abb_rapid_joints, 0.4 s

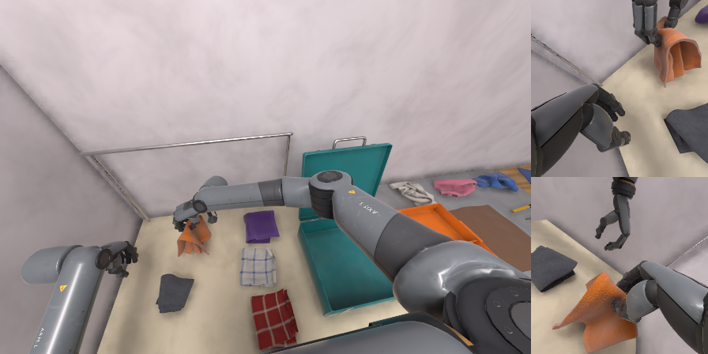R joints 69 14 -83 73 91 -32 -26, 513 212 149, 0 14 -99, 3 99 14, 8, tips 18 39 122, 25 64 124, 6 63 124, -14 58 121. L joints -18 26 7 122 27 -80 3, 407 393 141, -20 0 -98, -98 -1 20, 30, tips 17 -24 123, 26 -70 125, 6 -70 124, -15 -70 121. Torso joints 799. Base. Head -10 45. Camera 130 -14 756, 70 -12 -71, -17 -98 0
T_ROB_R: MoveAbsJ [68.7,13.9,-83.1,73.4,90.5,-32.2,-25.7], vmax, fine, tool0;
T_ROB_R: g_MoveTo 7.9;
T_ROB_R: Set_thumb [18.3,39.2,121.6];
T_ROB_R: Set_index [25.0,63.8,124.5];
T_ROB_R: Set_middle [5.6,63.2,123.9];
T_ROB_R: Set_ring [-13.6,58.4,121.1];
T_ROB_L: MoveAbsJ [-17.9,26.0,7.3,122.2,27.0,-79.6,3.5], vmax, fine, tool0;
T_ROB_L: g_MoveTo 29.5;
T_ROB_L: Set_thumb [16.5,-24.0,123.3];
T_ROB_L: Set_index [25.6,-70.1,124.7];
T_ROB_L: Set_middle [5.6,-69.9,124.4];
T_ROB_L: Set_ring [-14.6,-70.0,121.0];
Set_torso [799.0];
Set_base [0.0,0.0,0.0];
Set_head [-9.9,45.1];

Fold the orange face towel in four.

T_ROB_R: MoveAbsJ [68.7,13.9,-83.1,73.4,90.6,-32.2,-25.8], vmax, fine, tool0;
T_ROB_R: g_MoveTo 0.3;
T_ROB_R: Set_thumb [19.2,52.4,116.6];
T_ROB_R: Set_index [24.1,51.7,120.6];
T_ROB_R: Set_middle [5.6,58.5,122.0];
T_ROB_R: Set_ring [-13.7,58.2,121.0];
T_ROB_L: Set_thumb [16.7,-24.2,123.4];
T_ROB_L: Set_index [25.5,-69.8,124.7];
T_ROB_L: Set_middle [5.6,-70.0,124.4];
T_ROB_L: Set_ring [-14.5,-69.8,120.9];
Set_base [-0.1,0.0,0.0];
